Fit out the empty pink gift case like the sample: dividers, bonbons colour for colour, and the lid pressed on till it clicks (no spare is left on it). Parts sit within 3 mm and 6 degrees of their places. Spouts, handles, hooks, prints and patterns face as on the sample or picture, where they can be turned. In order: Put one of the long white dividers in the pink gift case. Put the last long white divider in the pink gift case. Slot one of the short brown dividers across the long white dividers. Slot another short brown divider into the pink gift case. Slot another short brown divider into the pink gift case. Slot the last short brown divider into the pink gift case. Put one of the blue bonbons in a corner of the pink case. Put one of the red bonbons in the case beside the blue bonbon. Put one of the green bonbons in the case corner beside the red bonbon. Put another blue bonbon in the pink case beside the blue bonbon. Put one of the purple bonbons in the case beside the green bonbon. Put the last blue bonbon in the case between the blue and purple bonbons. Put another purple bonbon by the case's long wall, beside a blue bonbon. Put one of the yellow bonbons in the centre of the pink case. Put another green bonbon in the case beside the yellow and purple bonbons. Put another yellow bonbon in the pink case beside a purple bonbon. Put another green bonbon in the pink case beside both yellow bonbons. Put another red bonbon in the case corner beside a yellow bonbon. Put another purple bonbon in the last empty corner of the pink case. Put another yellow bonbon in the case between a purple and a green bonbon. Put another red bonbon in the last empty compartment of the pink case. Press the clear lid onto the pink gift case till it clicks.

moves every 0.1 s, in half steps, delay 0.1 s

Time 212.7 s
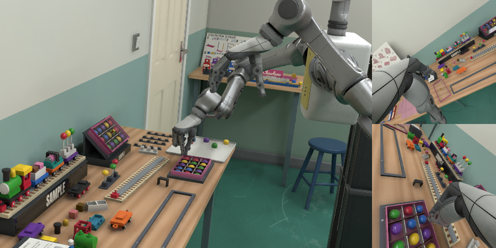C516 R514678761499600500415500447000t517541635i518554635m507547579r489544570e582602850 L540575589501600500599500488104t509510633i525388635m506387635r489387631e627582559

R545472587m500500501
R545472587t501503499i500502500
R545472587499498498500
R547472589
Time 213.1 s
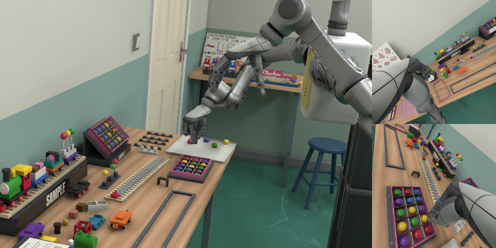C516 R524672780499600500415499447000t517541635i518554635m507547580r489544571e597588861 L540575589501600500599499488104t509510633i525388635m506387635r489387631e627582559

R548472588t501504499i500501500
R547472589
R543472584
R543474582
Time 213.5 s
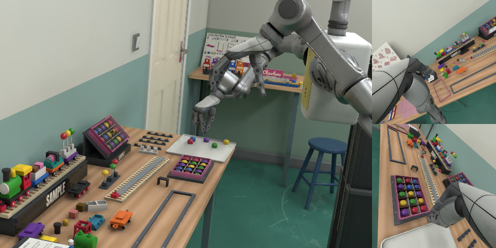C516 R533665800499600500415499447000t517541635i519554635m507547580r489544571e613573868 L541575589500600500599500488104t509510633i525388635m506387635r489387631e627582559

R537478568
R527484548t501503499
R515490527
R506496510
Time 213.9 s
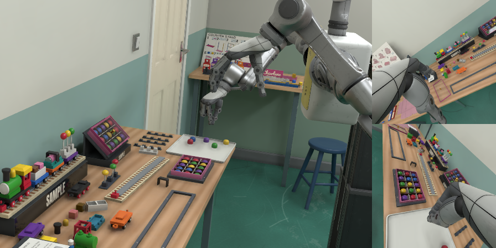C516 R540661813499600500415499447000t517541635i519554635m507547580r489544571e622563869 L541575589500600500599500488104t509510633i525388635m506387635r489387631e627581559

Rt501504499
hold
Rm500500499r500500499
R503500500
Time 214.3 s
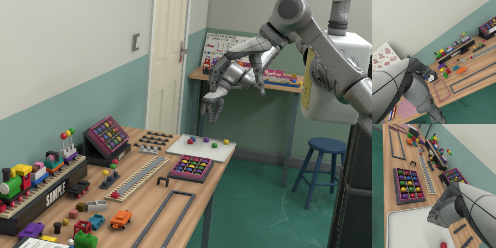C516 R540661814500600500415500447000t517541635i519554635m507547579r489544570e622563869 L540575589500600500599500488104t509510633i525388635m506387635r489387631e627581559

hold
R503500500
Rt501503499
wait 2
R494506484t501504499
R486512468
R474520448e455546496
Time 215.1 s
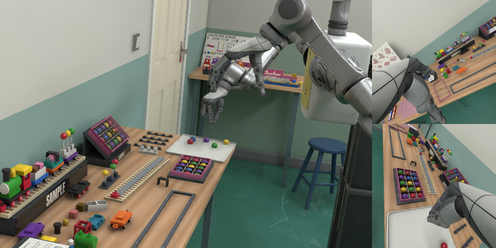C516 R539662811500600500415500447000t517541635i519554635m507547579r489544570e619566869 L541575589500600500599500488104t509510633i525388635m506387635r489387631e627582559

R465524430e440558491
R461528420e432568485
R459528417t501503499
R460528416
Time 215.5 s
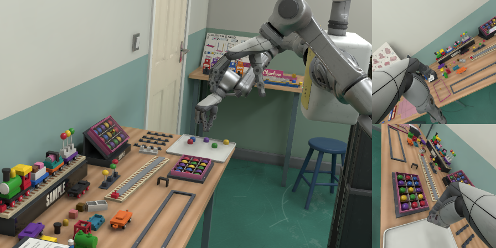C516 R531668796500600500415500447000t517541635i519554635m507547579r489544570e605580865 L540575589501600500599499488104t509510633i525388635m506387635r489387631e627582559

R460530416
R460530419t501504499
R460530416m500500499r500500499
R459530417
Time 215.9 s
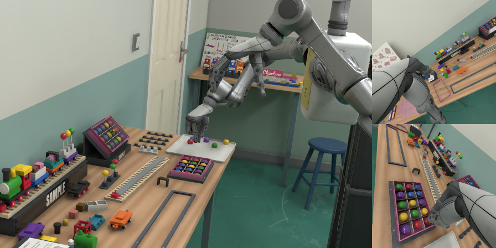C516 R522675777500600500415500447000t517541635i519554635m507547579r489544570e590596856 L540575589501600500599500488104t509510633i525388635m506387635r489387631e627582559

R460528419501502502500e434554444
R460528419
R461528420t501503499
R465526428i500502500
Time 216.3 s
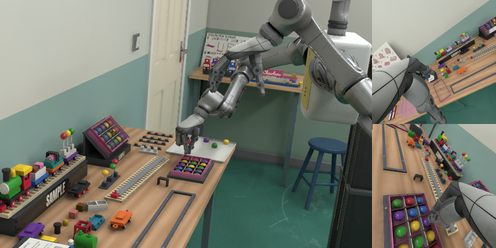C516 R513682758500600500415501447000t517541635i519554635m507547578r489544569e576607843 L540575589501600500599499488104t509510633i525388635m506387635r489387631e627582559

R469524439
R483522465t501504499
R494520484i500501500
R500512497m500500499
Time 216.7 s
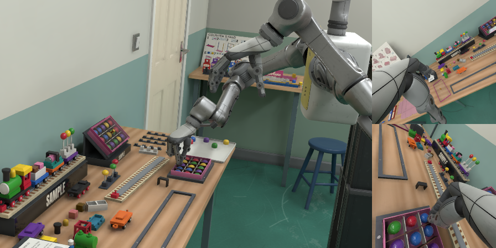C516 R507688747500600501415501447000t517541635i519554635m507547578r489544569e571614834 L540575588501600500599499488104t509510633i525388635m506387635r489387631e627582559

hold
Ri500502500
hold
Rt501503499
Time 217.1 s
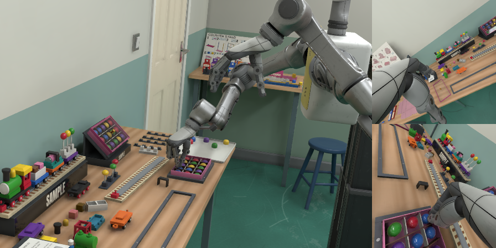C516 R507689747500600500415500447000t517541635i519554635m507547577r489544569e571614834 L540575589501600500599500488104t509510633i525388635m506387635r489387631e627582559

hold
hold
Rr500500499
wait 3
R503504503m500500499
R503512503
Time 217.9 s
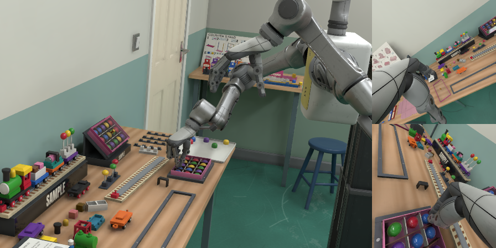C516 R507689747500600500415500447000t517541635i519554635m507547577r489544569e572615834 L540575589501600500599499488104t509510633i525388635m506387635r489387631e627582559

R503514503
R501510502
hold
R502500499
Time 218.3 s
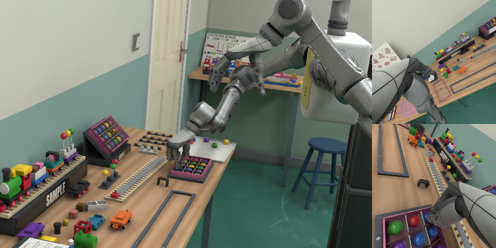C516 R507692747500600500415500447000t517541635i519554635m507547576r489544569e572616833 L540575589501600500599500488104t509510633i525388635m506387635r489387631e627582559

Rt501507498i500499499r500500499
R500498500i500498499m500500499r500500498
R500494500m500500498
R501488502t501508498i500498499e491488502
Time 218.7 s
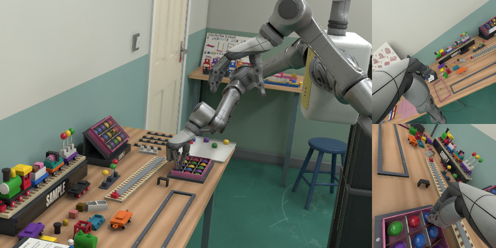C516 R507692747500600500415500447000t517541634i519553635m507547576r489544567e572616833 L540575589501600500599500488104t509510633i525388635m506387635r489387631e627582559

R503476503r500501499
R504464507
R515452527t501507499
R529448549i500499500m500500501r500500501
